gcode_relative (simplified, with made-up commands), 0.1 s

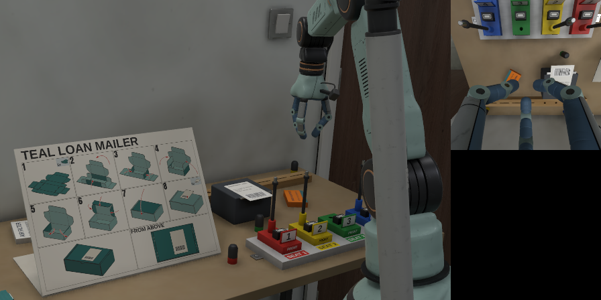R 299 -332 238, -1 -1 -100, 83 56 -1, 26, tips 0 -21 147, 18 11 146, -18 11 147. Base. Camera -342 1221 702, 47 -83 -30, -86 -50 5

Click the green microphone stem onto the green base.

G91 G1 X21.0 Y9.0 Z0.2 A0.0 B0.0 C0.0 S25.9
